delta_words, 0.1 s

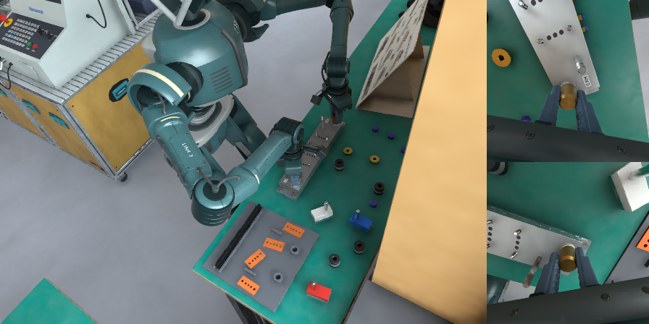R 1 901 659, 0 100 0, -2 0 -100, 23. L 161 901 894, 1 100 0, -35 0 94, 23. Base. Camera 961, -13 76 63, 99 17 0

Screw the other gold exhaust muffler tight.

R right 1 tipaway 0 close 10 L near 1 tipaway 0 close 10 B500500500
